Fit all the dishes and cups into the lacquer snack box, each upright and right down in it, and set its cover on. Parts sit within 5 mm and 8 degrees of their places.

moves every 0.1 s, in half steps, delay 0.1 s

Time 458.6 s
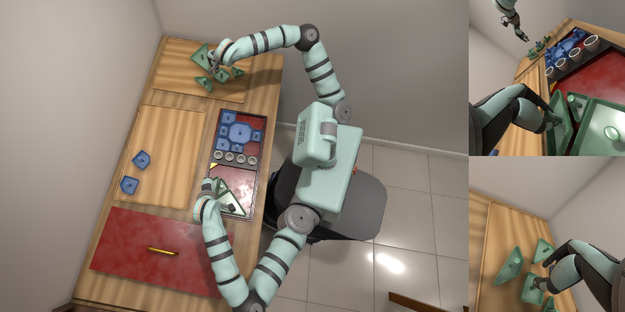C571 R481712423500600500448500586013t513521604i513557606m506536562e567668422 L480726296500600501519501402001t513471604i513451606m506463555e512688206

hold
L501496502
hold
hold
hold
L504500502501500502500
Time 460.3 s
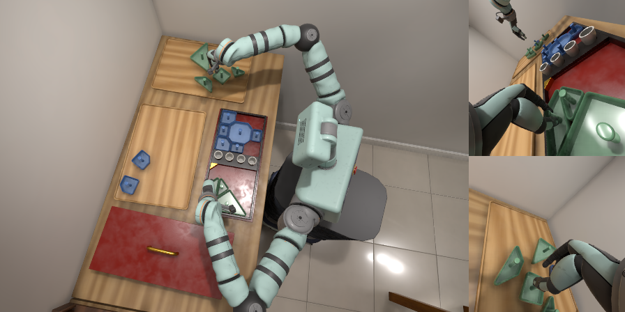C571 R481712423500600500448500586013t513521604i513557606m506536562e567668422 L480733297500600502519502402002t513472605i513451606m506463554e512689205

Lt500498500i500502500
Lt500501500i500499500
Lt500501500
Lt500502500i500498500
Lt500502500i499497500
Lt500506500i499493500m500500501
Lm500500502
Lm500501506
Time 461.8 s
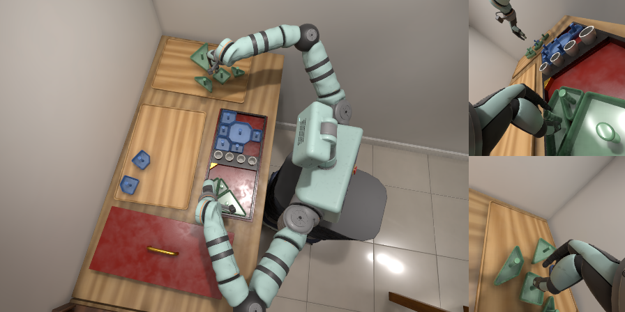C571 R481712423500600500448500586013t513521604i513557606m506536562e567668422 L480733297500600502519502402013t513479605i512442606m505464561e512689205

L500476500
L488462502500496500500
L474454503500488500500
L447466505500476500500
L420486507498468501500
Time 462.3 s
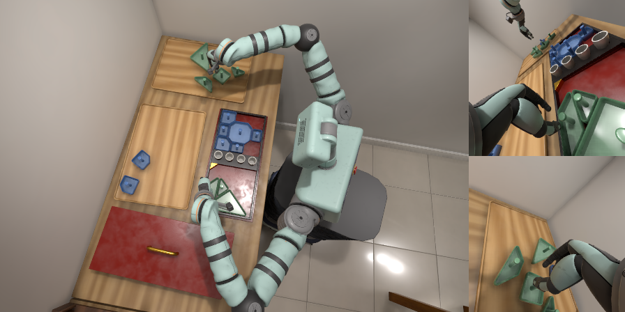C571 R482712423500600500448500586013t513521604i513557606m506536562e567668422 L473725297500600502528502404013t513479605i512442606m505464562e510688208

L406494508498462501500e460498536
L400498508498458501500e458496543
L400496508498456501500
L400496508500456503500
R503496500 L398498509500458503500
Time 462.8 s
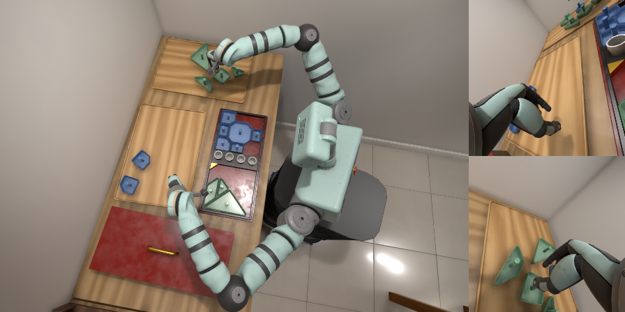C571 R481712423500600500448500586013t513521604i513557606m506536562e567668422 L445724299500600501563501422013t513479605i512442606m505464562e499688218

L398498509498458501500
L398498509498456501500
L398498509498456504500
L398498509498456504500e460502583
L400498508500458503500e463502593
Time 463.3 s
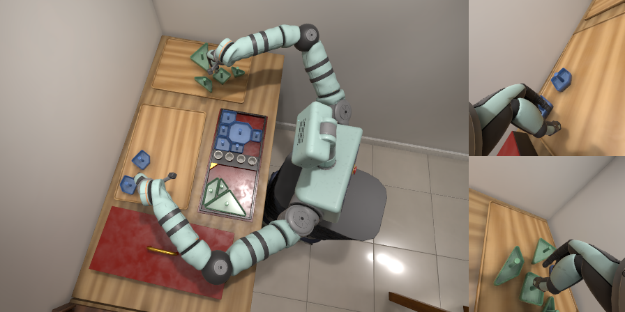C571 R481712423500600500448500586013t513521604i513557606m506536562e567668422 L416725302501600500588499453013t513479605i512442606m505464562e488688237

L408500509500462503500
L423506507498466504500
L449508504498476504500
L476508502500488503500
hold
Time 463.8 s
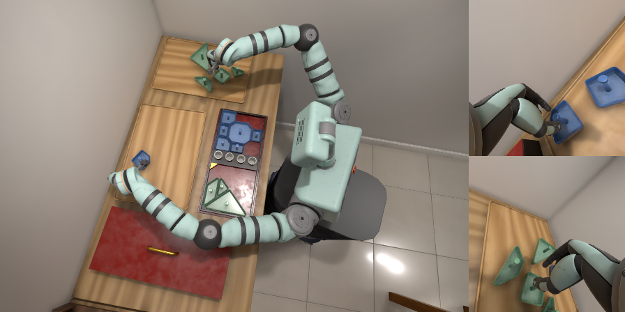C571 R481712423500600500448500586013t513521604i513557606m506536562e567668422 L398727304501600500597499477013t513479605i512442606m505464562e482691256

L500498497
L502498499
hold
hold
hold
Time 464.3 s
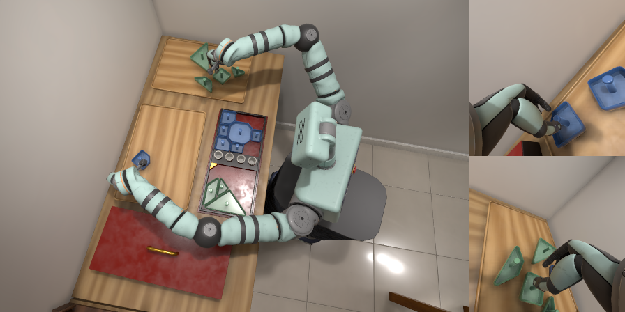C571 R481712423500600500448501586013t513521604i513557606m506536562e567668422 L398727304500600500597500477013t513479605i512442606m505464562e482691256

hold
L507496499
hold
hold
hold
L503506497
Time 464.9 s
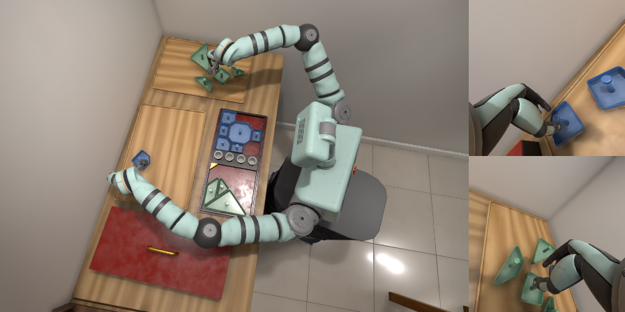C571 R481712423500600500448500586013t513521604i513557606m506536562e567668422 L398727304500600500597500477013t513479605i512442606m505464562e482691256

L505514496t500499500i500503500
L505518496t500498500
L503520497t500497500i501505500
L504516499t500495500i501508500
L504510499t500495500
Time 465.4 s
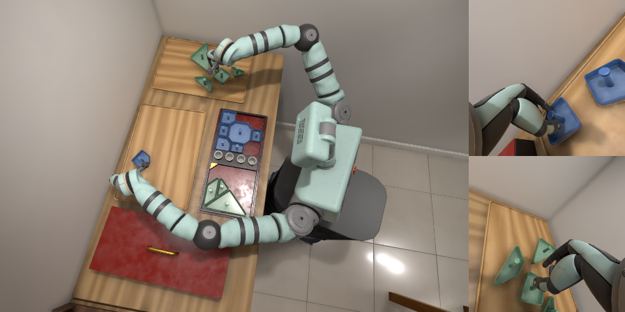C571 R481712423500600500448501586013t513521604i513557606m506536562e567668422 L398733303500600500597500477006t513475605i513449606m505464562e482693254

Lt500495500i501508500
Lt500495500i501508499
Lt500498499i501505498
Lt500493498i501508497m500500499
Lt501492497m501500497
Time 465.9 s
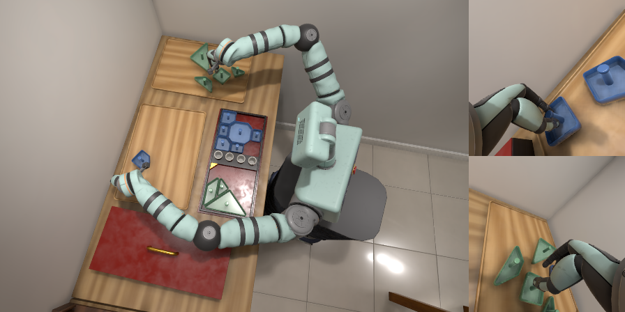C571 R481712423500600500448501586013t513521604i513557606m506536562e567668422 L398733303500600500597500477002t513474605i514453606m505464561e482694254

L504484499t501490497i501508497
L506466501t501491498m500500497
L514444504500502500500m500500497
L529430507500508500500
L557442515500518500500e512472474
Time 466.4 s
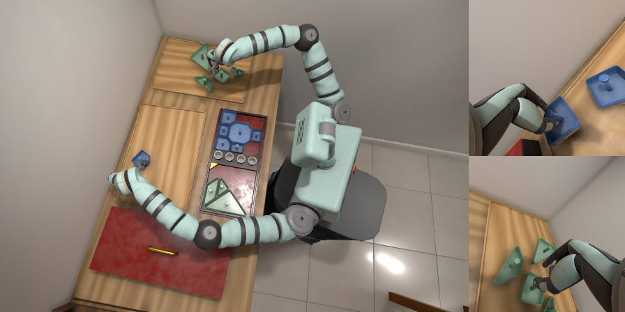C571 R481712423501600500448501586013t513521604i513557606m506536562e567668422 L401723304500600500597500475002t513473605i513453606m505464557e483689253

L583464525500526500500m500500498e516472453
L600484529500532500500
L608494532499534498500
L609496534500536497500
L609496534500536497500m500499499
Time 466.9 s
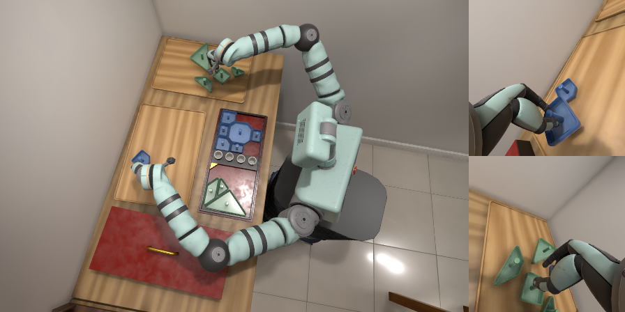C571 R481712423501600500448501586013t513521604i513557606m506536562e567668422 L427719312499600500585501448002t513473605i513453606m505464555e489684238

L611498533500536497500
L611498533500536497500
L609498534500536497500
L609498534500536497500
L609498534500538497500
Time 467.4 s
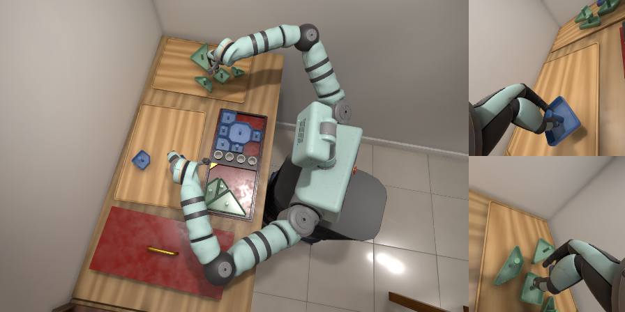C571 R481712423501600500448501586013t513521604i513557606m506536562e567668422 L456719321499600500563500422002t513473605i513453606m505463554e492683232

L611498533500538497500e503490503
L611496533500536500500
L609496534500536500500
L609496534500536497500
L609498534500536497500
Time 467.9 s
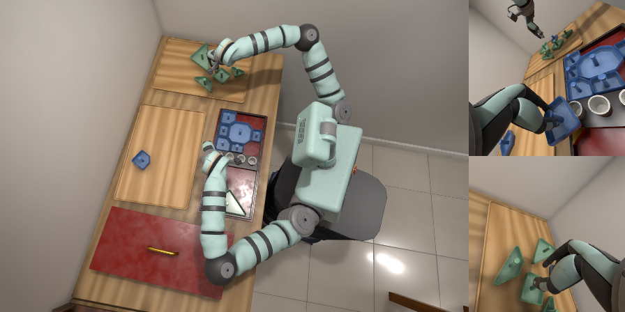C571 R481712423500600500448500586013t513521604i513557606m506536562e567668422 L486719330499600500533500406002t513473605i513453606m505463554e492680234

L609498534500536497500
L609498534500536497500
L609496534500536497500
L604500531500534497500
L583514525502528499500
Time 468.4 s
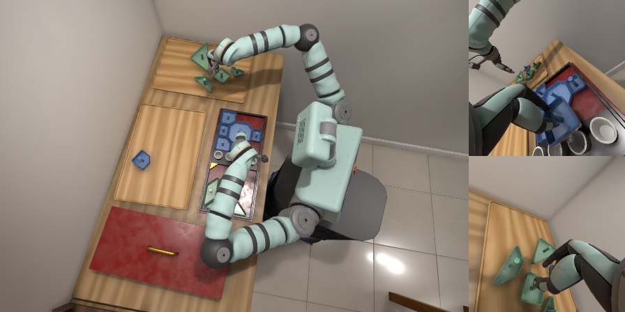C571 R481712423500600500448501586013t513521604i513557606m506536562e567668422 L515719339500600500501500400002t513473605i513453606m505463554e489677247

L558526517502520499500
L532528510
L513522503
L504512499500502500500
hold
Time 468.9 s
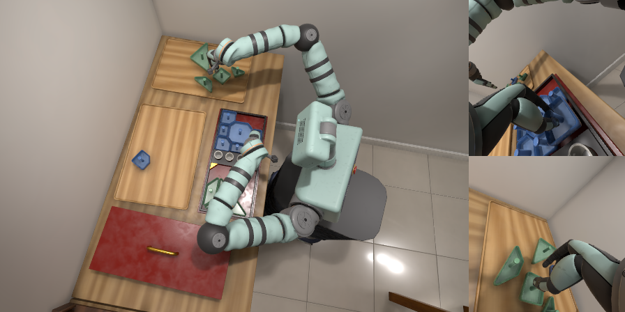C571 R481712423500600500448501586013t513521604i513557606m506536562e567668422 L522726342500600500491500400002t513473605i513453606m505463554e487679253

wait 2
L502496499
hold
L500500500499500498500
L498506501497500500500
L498512501
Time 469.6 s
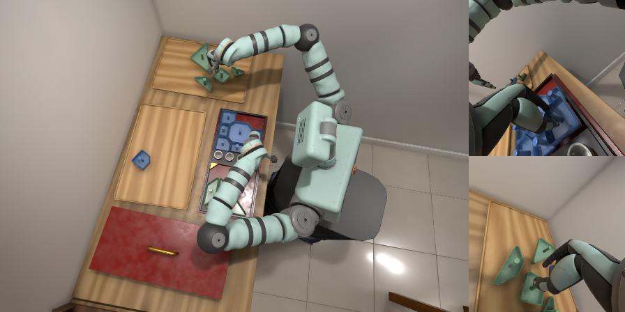C571 R481712423500600500448501586013t513521604i513557606m506536562e567668422 L522726342500600499491499400002t513473605i513453606m505463554e486680253

L500516500e495510504
L503520497e494510499
L503518497e495512504
L502514499e495512504
L500510500
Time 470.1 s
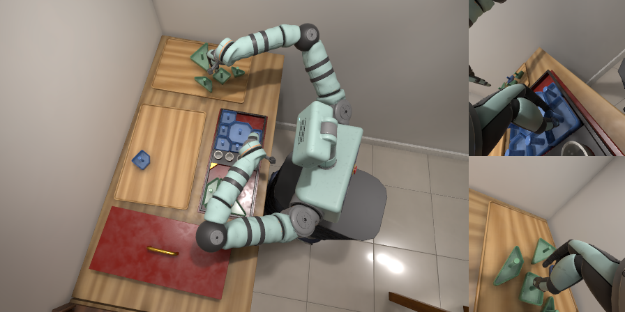C571 R482712423500600500448501586013t513521604i513557606m506536562e567668422 L522732342500600498491499400002t513473605i513453606m505463554e485682254

hold
L503498497
hold
hold
hold
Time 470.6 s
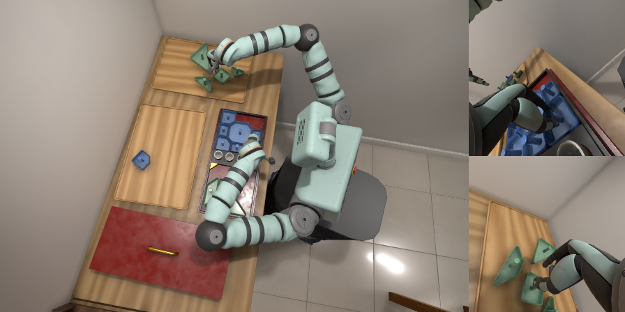C571 R481712423500600500448501586013t513521604i513557606m506536562e567668422 L522733342500600499491499400002t513473605i513453606m505463554e485682254

hold
hold
L499498498
hold
L502498499
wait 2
Lt500496499i500504499
Lt500501500i500501500
Li500499500
Lt500502500i500499500
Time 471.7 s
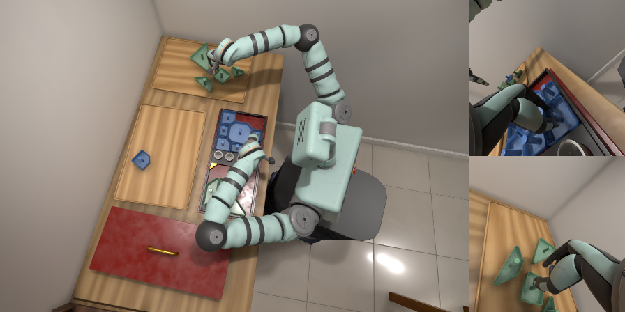C571 R481712423500600500448501586013t513521604i513557606m506536562e567668422 L522733342500600499491499400004t513474605i513451606m505463554e485682254

Lt500502500i500498500
Lt500503500i500497500
Lt500507500i499491499m500501502
Lt500504499m500501503
hold
L502498499i500498500m500500502
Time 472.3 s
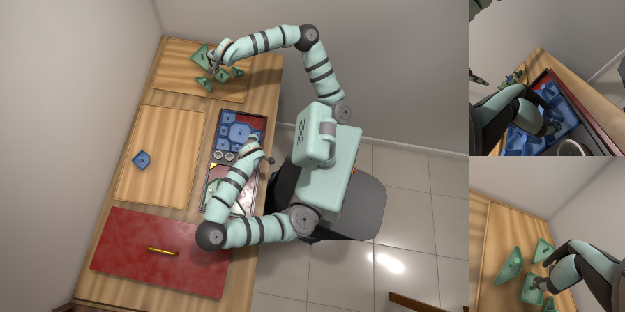C571 R481712423500600500448501586013t513521604i513557606m506536562e567668422 L521733342500600499491499400014t513480604i513443605m506464557e485682254

L502492499t500499500m500500502
L502480499
L493466498500496500500m500500502
L478456495500490500500m500500502
L452462493500480500500
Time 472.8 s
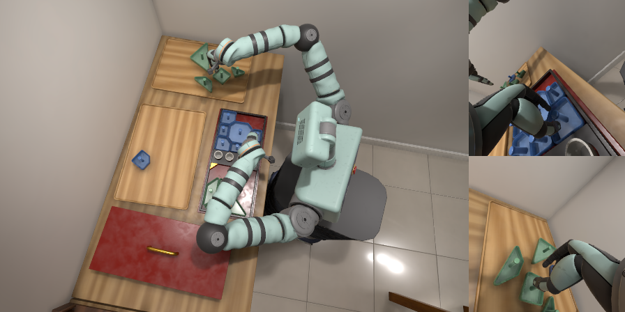C571 R482712423500600500448501586013t513521604i513557606m506536562e567668422 L517726341500600499497499400013t513479604i513442605m506464560e487680252

L421480490500468500500m500500502
L402492488500460500500
L395496486501456502500m500500502
L392498486501454502500
L393498487501452502500
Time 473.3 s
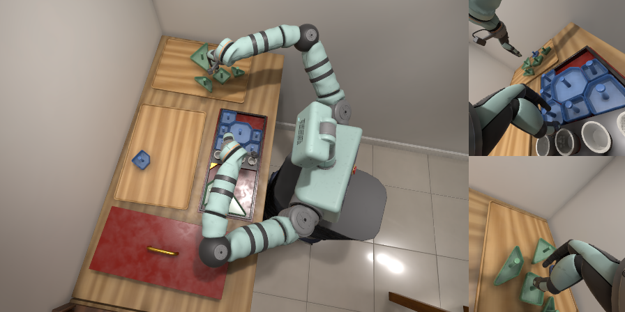C571 R481712423500600500448501586013t513521604i513557606m506536562e567668422 L492724338501600499531499405013t513479604i513442605m506464562e488681243

L392498486500452503500
L390498487500454503500e498500507
L390498487500454503500
L393496487500454503500
L393498487501454502500
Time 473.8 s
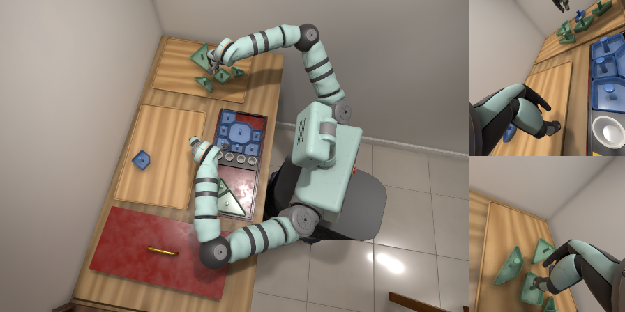C571 R481712423500600500448500586013t513521604i513557606m506536562e567668422 L462724335501600500569499428013t513479604i513442605m506464562e488681244

L390498487500454503500
L390498487500454503500
L393498487500454503500
L393498487500454503500
L392498489500454503500e489508571
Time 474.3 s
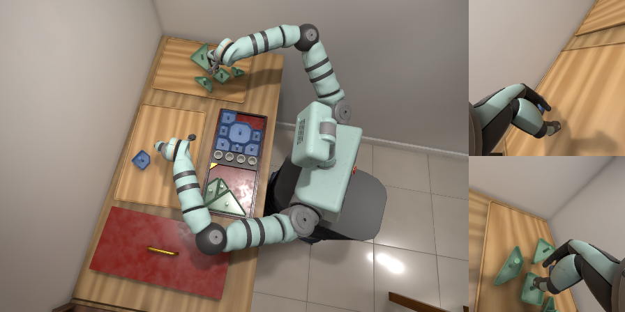C571 R481712423500600500448500586013t513521604i513557606m506536562e567668422 L431725331502600500593498464013t513479604i513442605m506464562e485683255

L396500488498454504500
L406500490499458506500
L427506493501468504500
L456512495500480503500
L482508497500490503500
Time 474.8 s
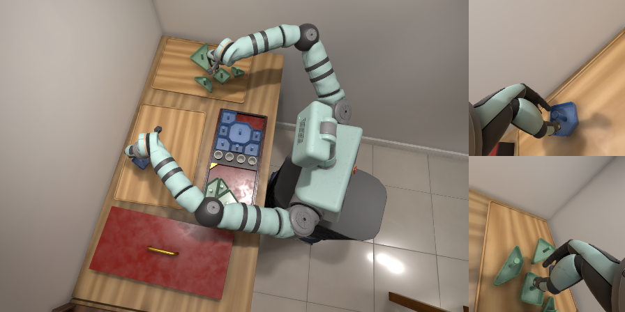C571 R481712424500600500448501586013t513521604i513557606m506536562e567667422 L408727329501600500600499496013t513479604i513442605m506464562e483687273

L496502498
hold
L504498499
hold
hold
hold
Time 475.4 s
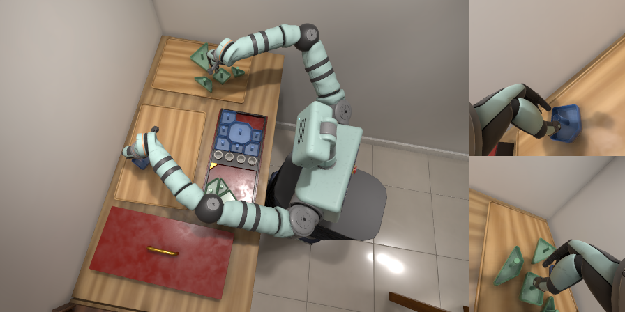C571 R481712423500600500448501586013t513521604i513557606m506536562e567667422 L407727329500600500600500498013t513479604i513442605m506464562e483688274

L504496499
hold
L504496499
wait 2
Le502498514
Le508484516
Le511474525
Le515472527
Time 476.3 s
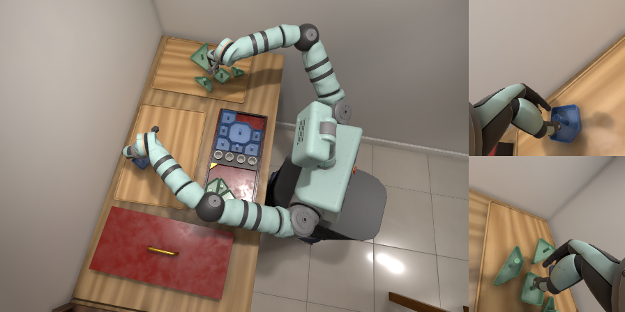C571 R481712423500600500448501586013t513521604i513557606m506536562e568667422 L407727329500600500600500498013t513479604i513442605m506464562e485683276

Le513478525
Re493504498 L504496499e513484528
Le513488531
Le512488537
Le513492534
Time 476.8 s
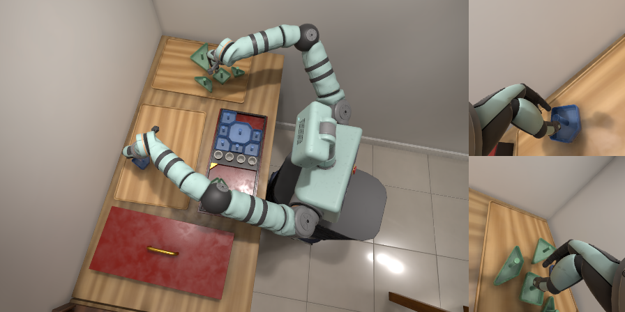C571 R481712423501600500448501586013t513521604i513557606m506536562e567668422 L407727329500600500600500497013t513479604i513442605m506464562e490675281

hold
hold
hold
hold
hold
L505504496
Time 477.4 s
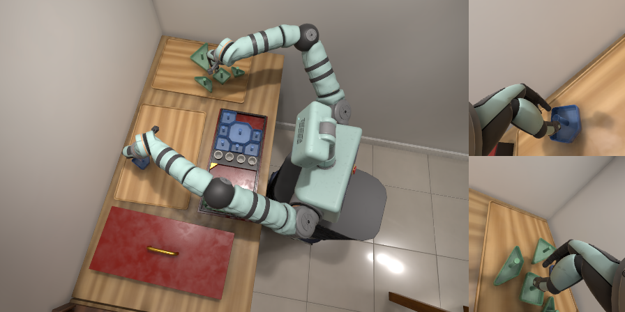C571 R481712423500600500448501586013t513521604i513557606m506536562e567668422 L407727329500600500600500498013t513479604i513442605m506464562e491674283

L506514495t500498500i500503500
L503520495t500497499i500504499
L503520497t500499500i500502500
L503516497t500496500i500504500e489522499
L503510497t500497501e489522496
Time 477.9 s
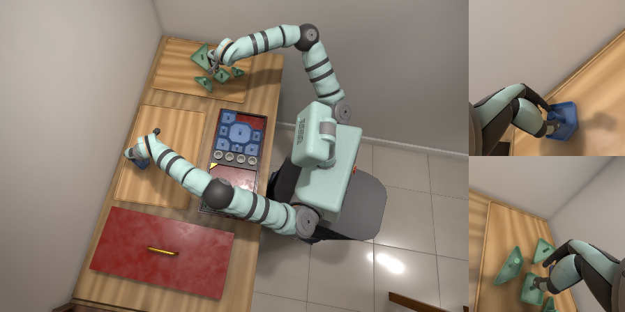C571 R481712423500600500448501586013t513521604i513557606m506536562e567667422 L408732329500600500600500497009t513477604i513445605m506464562e490675282

Li500505500
Lt500496500i501505500
L504498499t500495500i501505500
Lt500495500i501505500
L503494497t500497499i500503499
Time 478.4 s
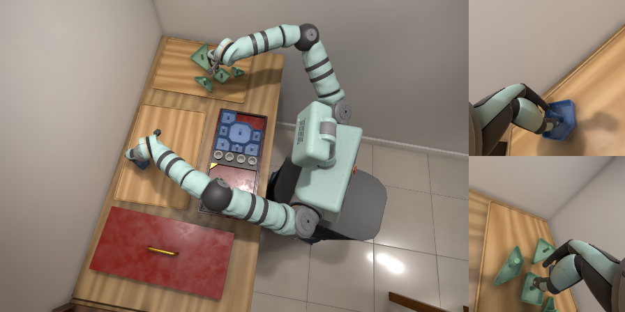C571 R481712423500600500448501586013t513521604i513557606m506536562e567667422 L408733329500600500600500498002t513472605i513450606m506464562e490676282

L503484497t500494497i501507497m500500498
L504470499t500493497m500500497e494510499
L514446501500506500500t500491498i501508498e493504485
L527432504500514500500m500500497e497494474
L554444515500532500500t501492498m500500497e505478456
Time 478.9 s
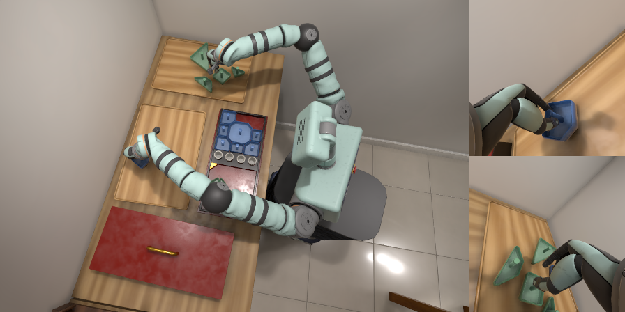C571 R481712424500600500448501586013t513521604i513557606m506536562e568667422 L409725329500600500600500494001t513471604i513451606m506464560e490674277

L580464527500548500500e506474445
L595480533500558500500m500500497e507480442
L605494535500564500500e505488446
L607498538500568500500e503498453
L607498538500568497500
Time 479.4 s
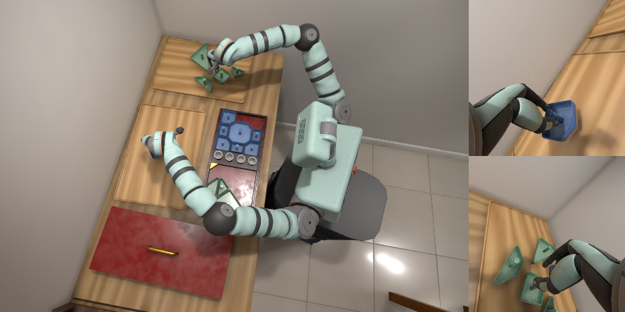C571 R481712423500600500448501586013t513521604i513557606m506536562e567667422 L432719338499600500585501447001t513471605i513451606m506464556e492667261

L607498538500566497500m500499499
L607498538500566497500
L609498537500568497500
L608498535500568497500
L607500538500568497500e487520516
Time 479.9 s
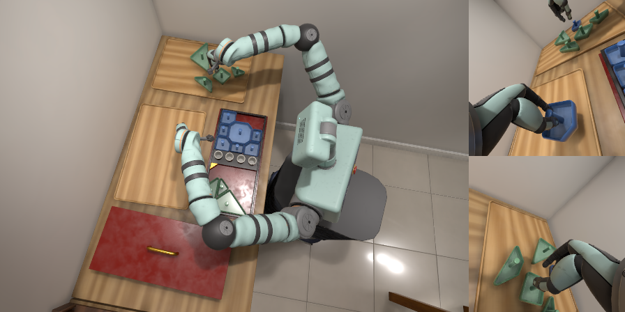C571 R481712423500600500448501586013t513521604i513557606m506536562e567667422 L464719349499600500530500405002t513471605i513451606m506463555e490671256

L607500538500566497500
L609498540500566497500
L607498538500568497500
L607500538500568497500
L609500537500566497500e493520566
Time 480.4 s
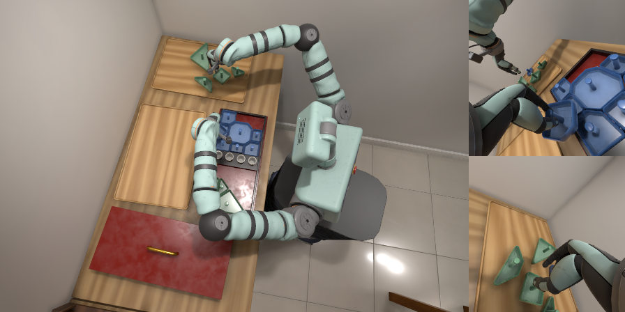C571 R481712423500600500448501586013t513521604i513557606m506536562e567668422 L493719360499600500467500405002t513471605i513451606m506463554e487676266

L609500537500566497500e492532577
L610498538500566497500e491554589
L604500538500566497500e498556595
L596502534502562499500e508556597
L577514524500548500500e512548576
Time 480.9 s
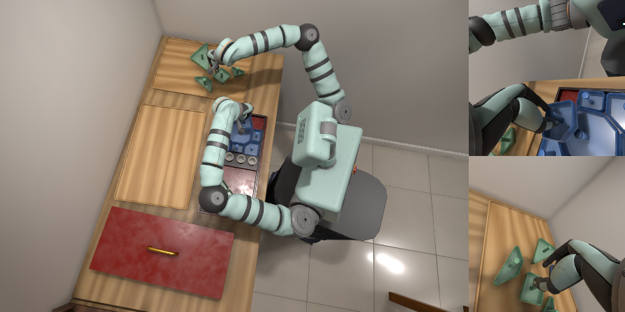C571 R481712424500600500448501586013t513521604i513557606m506536562e567667422 L519719369500600500422500438002t513471605i513451606m506463554e487687289

L552526516500532500500
L529528507502516499500
L510522499
L502510496
hold
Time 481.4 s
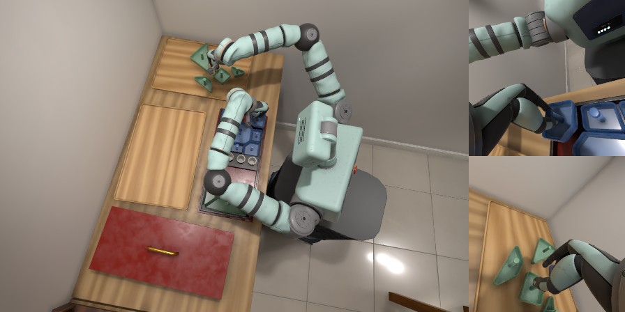C571 R481712424500600500448501586013t513521604i513557606m506536562e567667422 L529726373500600501410500456002t513471605i513451606m506463554e489693295

hold
hold
hold
hold
L497496497
hold
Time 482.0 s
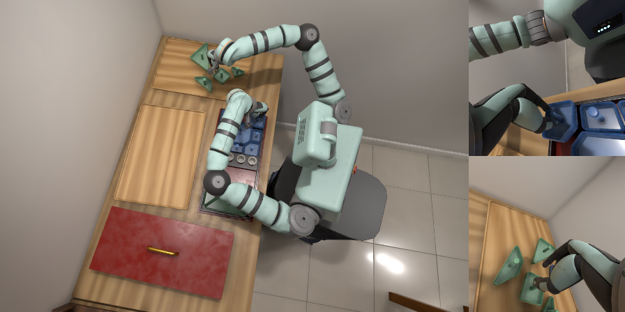C571 R482712424500600500448501586013t513521604i513557606m506536562e567667422 L529726373500600501411500455002t513471605i513451606m506463554e488693295

hold
hold
L502502499499498496500
L500506500499498490500
L499512498
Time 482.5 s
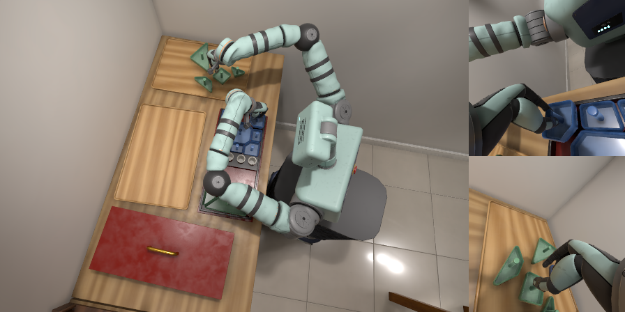C571 R482712424500600500448501586013t513521604i513557606m506536562e567667422 L528726373503600500411502455002t513471605i513451606m506463554e488694295

L500518497
L503518497
L503518497
L503514497
L500510497
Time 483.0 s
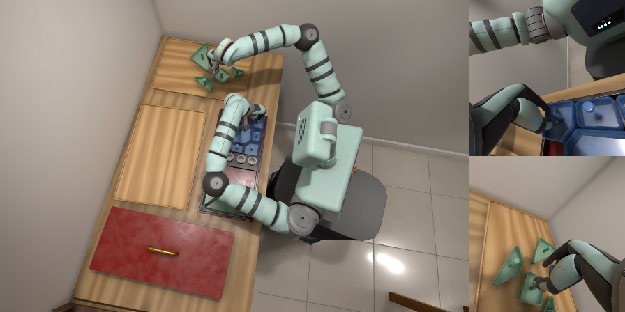C571 R482712424500600500448501586013t513521604i513557606m506536562e567667422 L528732373505600500411504454002t513471605i513451606m506463554e487698295

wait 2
Lt501495499i501507498
Lt500498499i500502499
Lt500501500i500499500
Lt500501500i500499500
Lt500502500i500498500
Lt500503500i500498500
Lt500505500i499493500m500500501
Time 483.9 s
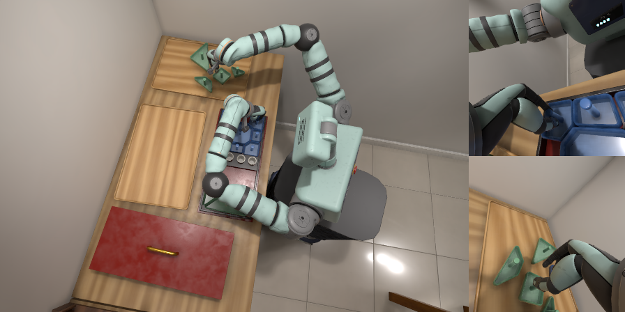C571 R481712424500600500448501586013t513521604i513557606m506536562e567667422 L528733373505600500411504455005t513473605i513449606m506463554e487699295

Lt500506500i499493500m500499503
Lt500504500i500495499
Lm500501505
hold
Lm499500502
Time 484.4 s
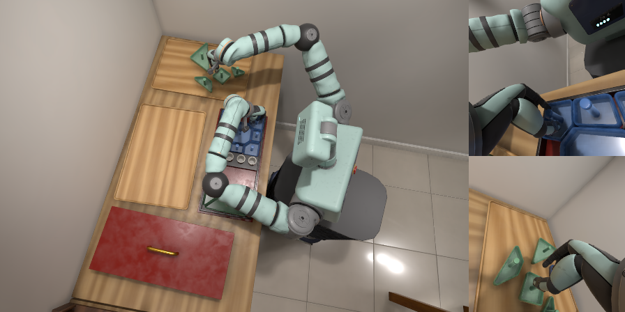C571 R482712424500600500448501586013t513521604i513557606m506536562e567667422 L528733373505600500411504455013t512479605i513442605m506463559e487699295

L503496497m499500502
L503488497
L503476497500498503500
L502456499499498506500m500500501
L502438499501500507500
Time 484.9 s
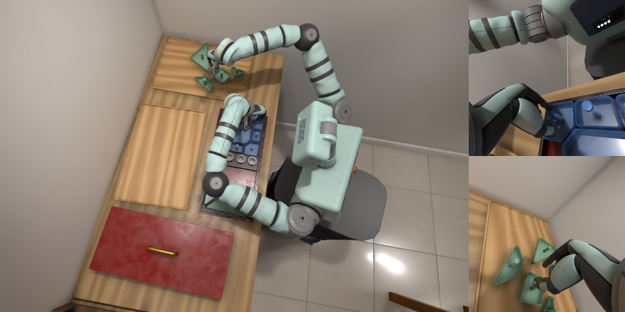C571 R481712424500600500448501586013t513521604i513557606m506536562e567667422 L528730373503600500411503454014t512479605i513442605m505463561e488695295

L503430497499500506500
L502432496500500503500e511478509
L500450497e506494510
L500470497e504500507
L500484497e501504504
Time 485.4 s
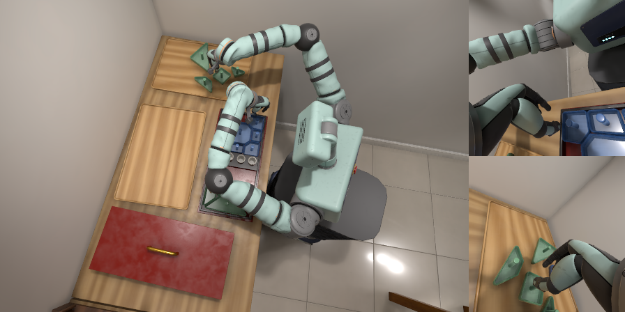C571 R482712424500600500448501586013t513521604i513557606m506536562e567667422 L528714373500600500411500454014t512479605i513442605m505463562e490689297

hold
hold
hold
B499499505
B497495518
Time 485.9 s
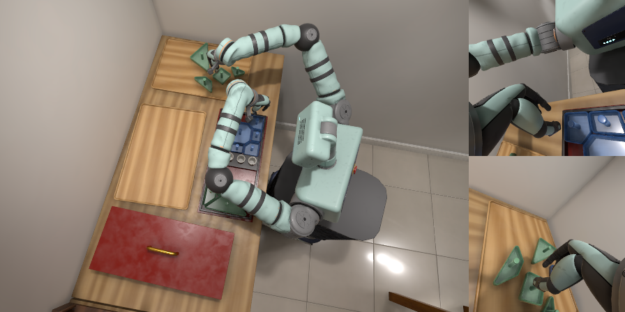C571 R481712423500600500448501585013t513521604i513557606m506536562e567667422 L528713373500600500411500453014t512479605i513442605m505463562e491689296

B495491536
B493487550
B492485556
B492486554
B494489545
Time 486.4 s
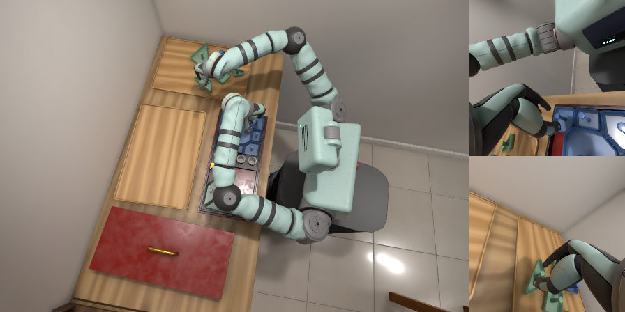C571 R466712400500600500432501573013t513521604i513557606m506536562e552667416 L522713360500600500422500437014t512479605i513442605m505463562e499689279

B496493529
hold
L502498499
hold
hold
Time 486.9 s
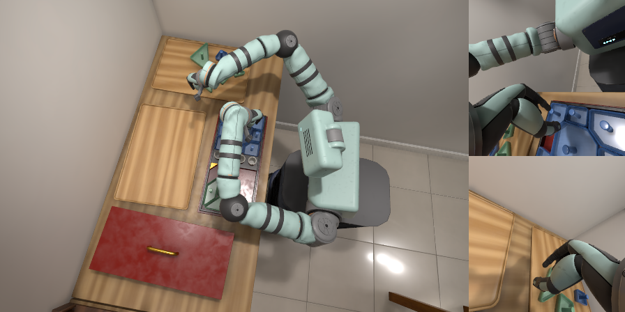C571 R464712396501600500430501571013t513521604i513557606m506536562e548667414 L521713358500600500424500434014t512479605i513442605m505463562e502689275

R505496503 L499494490500496500500
R506496513 L493492482500488500500
R510500534 L481492461500472500500
R514506554 L467494439500454500500
R518522571 L459496422500444500500
